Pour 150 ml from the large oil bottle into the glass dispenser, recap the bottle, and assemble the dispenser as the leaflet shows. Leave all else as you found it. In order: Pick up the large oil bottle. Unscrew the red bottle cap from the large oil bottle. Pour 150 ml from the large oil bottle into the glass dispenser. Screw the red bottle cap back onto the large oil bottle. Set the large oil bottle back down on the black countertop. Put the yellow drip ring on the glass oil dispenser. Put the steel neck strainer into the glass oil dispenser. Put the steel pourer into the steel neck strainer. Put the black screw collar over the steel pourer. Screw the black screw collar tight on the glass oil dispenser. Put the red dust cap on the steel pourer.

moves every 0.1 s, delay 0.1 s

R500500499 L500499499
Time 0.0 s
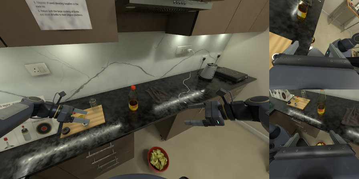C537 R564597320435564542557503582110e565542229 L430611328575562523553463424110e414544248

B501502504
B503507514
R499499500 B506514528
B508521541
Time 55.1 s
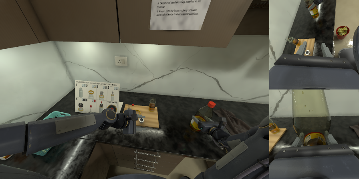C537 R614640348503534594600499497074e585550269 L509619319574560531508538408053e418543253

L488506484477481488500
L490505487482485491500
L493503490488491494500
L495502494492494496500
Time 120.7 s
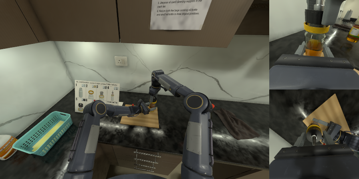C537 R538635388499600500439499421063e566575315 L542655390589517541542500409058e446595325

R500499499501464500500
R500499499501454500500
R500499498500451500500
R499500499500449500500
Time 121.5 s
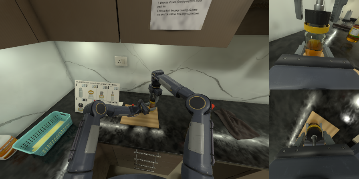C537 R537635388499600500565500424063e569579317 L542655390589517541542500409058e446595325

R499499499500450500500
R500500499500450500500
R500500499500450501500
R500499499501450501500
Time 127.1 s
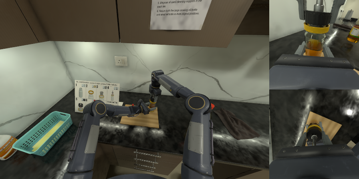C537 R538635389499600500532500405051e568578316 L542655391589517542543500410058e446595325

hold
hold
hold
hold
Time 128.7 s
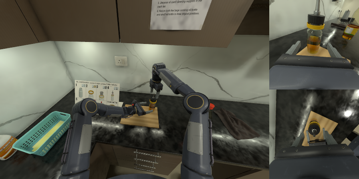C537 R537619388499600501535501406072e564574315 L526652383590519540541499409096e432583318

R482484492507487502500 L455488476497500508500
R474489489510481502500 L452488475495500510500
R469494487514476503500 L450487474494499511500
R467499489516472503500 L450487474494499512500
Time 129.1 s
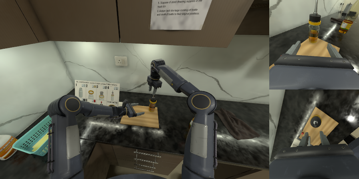C537 R526613385494599515559516421040e568568308 L503646371585535539542500409096e422567305

R470508495517471502500 L451488475494500512500
R473518503517472501500 L454489476494500512500
R477527509518473499500 L461490479494500510500
R480531512519474498500 L470492484496500508500
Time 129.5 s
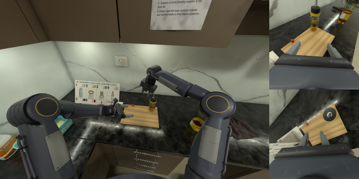C537 R516618385484593532583530454040e575567305 L485641363578550537543500410096e420555289

R481535515520474497500 L479494489497500506500
R482534515521475496500 L488496493498500504500
R482535515522476494500
R482534514522478492500
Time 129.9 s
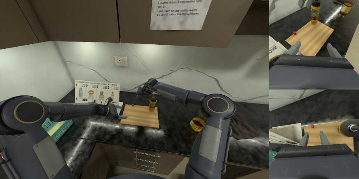C537 R507633392473582551595532499040e578572308 L477639359574557535543499410096e420551283

R482535514523478491500
R483532513523480491500e491513514
R484530511521482491500e491517516
R486525509517485493500
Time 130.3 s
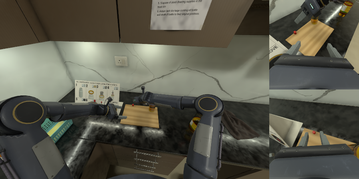C537 R499648398465566566592512537040e575578314 L477639359574557535543499410096e420551283

R490518506512490495500
R495511503508494497500
R497504501504497499500
hold
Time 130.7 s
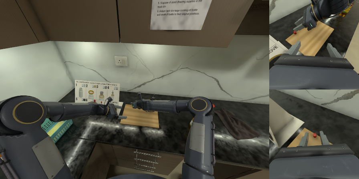C537 R495655400460558571586498551040e576585318 L477639359574557535543499410096e420551283

hold
hold
hold
hold
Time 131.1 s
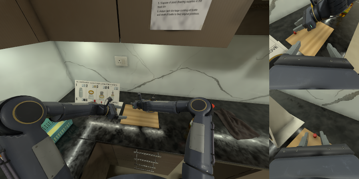C537 R495655401459557571586498551040e576586318 L477639359574557535543499410096e420551283

R501499500
hold
hold
hold
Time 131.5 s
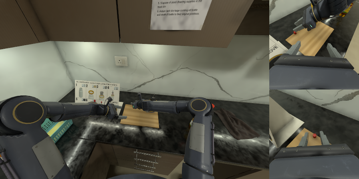C537 R495655401459557571586498551040e576585318 L477639359574557535543499410096e420551283

R500501500
R499505502
R498509504
R497512505500501501500
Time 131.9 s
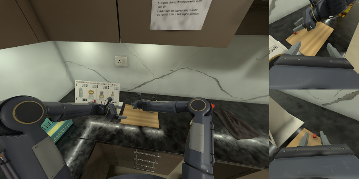C537 R495657402459557571586498551040e575588319 L477639359574557535543499410096e420551283

R496515506
R496516506
R497514504
R499510502
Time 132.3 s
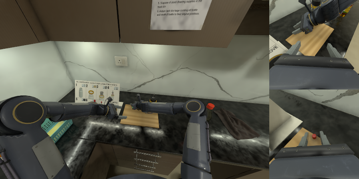C537 R493664405459557571587499550040e574595323 L477639359574557535543499410096e420551283

R500506500
R500503499
hold
hold
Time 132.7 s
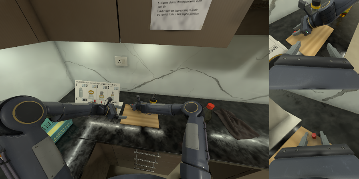C537 R493667405459557571587499550040e574597323 L477639359574557535543499410096e420551283

R500499499499500501470
hold
hold
hold
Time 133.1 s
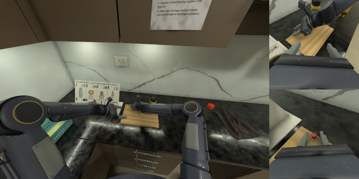C537 R493667405459557571587500550040e574597323 L477639359574557535543499410096e420551283

hold
hold
hold
hold
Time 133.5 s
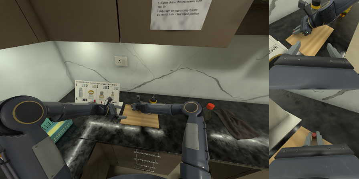C537 R493666405459557571587500550016e574597323 L477639359574557535543499410096e420551283

hold
hold
R500497499
R501493498
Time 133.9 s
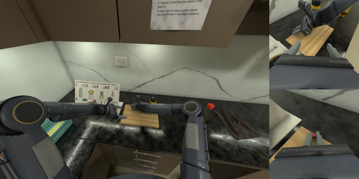C537 R493666405459557571587500550016e574596323 L477639359574557535543499410096e420551283

R502487495
R504481491
R507474484
R510469478
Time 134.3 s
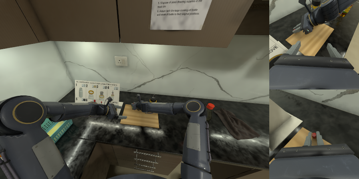C537 R495658401459557571587500550016e576589319 L477639359574557535543499410096e420551283

R513465473
R515463469
R515463466
R516463465
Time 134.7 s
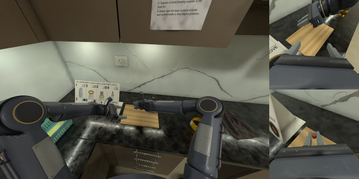C537 R500645391459557571587500550016e581573307 L477639359574557535543499410096e420551283

R518464468
R519466472500500500500
R525469479
R531472487e501476458
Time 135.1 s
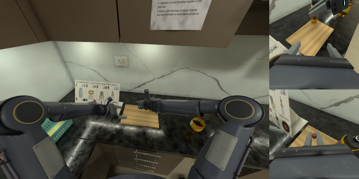C537 R508630378459557571587500550016e583557287 L477639359574557535543499410096e420551283

R533477496e514492470
R534482502e526507482
R537484506e533517488
R541482508e537522489
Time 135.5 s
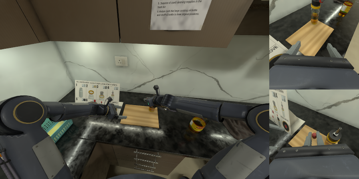C537 R525619377459557571587500550016e592557276 L477639359574557535543499410096e420551283

R541483507e535524490
R536486506e527521492
R526489505e518516495
R516492503e510510498
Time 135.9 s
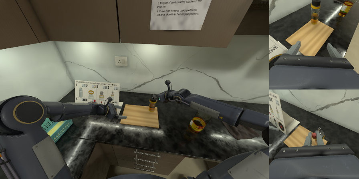C537 R539614380459557571587500550016e604566272 L477639359574557535543499410096e419551283

R509495501e505505499
R503498500e502502501
Re500500501
hold
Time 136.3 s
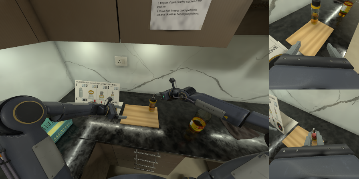C537 R543612381459557571587500550016e606568272 L477639359574557535543499410096e420551283

hold
hold
hold
R499499499
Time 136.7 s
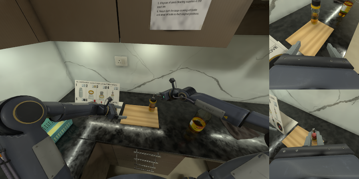C537 R543612381459557571587500550016e605567272 L477639359574557535543499410096e420551283

R498499499
hold
hold
R500499498
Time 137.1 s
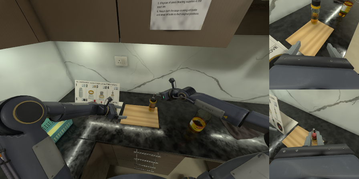C537 R543612381459557571587500550016e605567272 L477639359574557535543499410096e420551283

hold
R498499501
R496500505
R492501511
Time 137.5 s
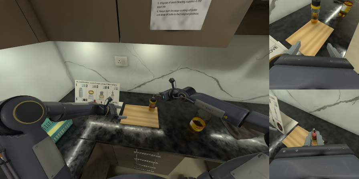C537 R542612381459557571587500550016e605567273 L477639359574557535543499410096e420551284

R490501515
R489502515
R490503513
R494502508
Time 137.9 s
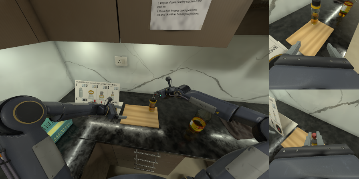C537 R538614389459557571587500550016e602569281 L477639359574557535543499410096e420551283

R498501503
R499500500
hold
hold
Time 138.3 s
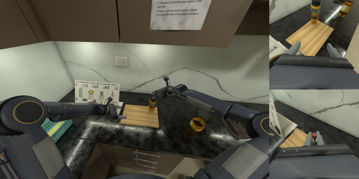C537 R537615390459557571587500550016e602569282 L477639359574557535543499410096e420551283

hold
R500500499
hold
R500501499
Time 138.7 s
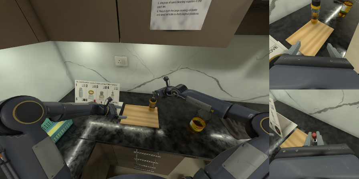C537 R537615390459557571587500550016e602569282 L477639359574557535543499410096e420551283

R500503499
R500504499
R500504499
R500504499
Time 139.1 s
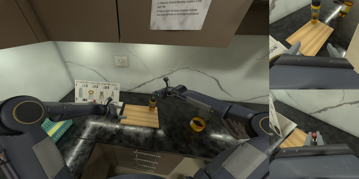C537 R537616390459557571587500550016e602570283 L477639359574557535543499410096e420551283

R499504499
R499504499
R500504499
R500506499
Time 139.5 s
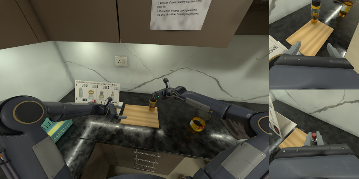C537 R537618390459557572587500550016e602570283 L477639359574557535543499410096e420551284

R500508499
R500510499
R500500499499500500500
hold
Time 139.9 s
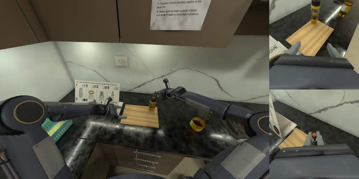C537 R537618391459556572587500550016e602570283 L477639359574557535543499410096e420552284

hold
R500500498500500499500
hold
hold
